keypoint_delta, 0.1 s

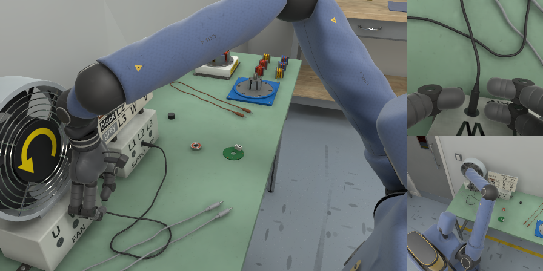R -245 600 585, 0 100 -1, -23 0 -97, 22, tips 0 -23 158, 15 22 160, -15 22 160. Base. Camera 1517, 0 57 82, 100 1 0

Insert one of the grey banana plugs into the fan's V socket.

R520489503488499508511500497t500500500i500500500m500500500 B500500500
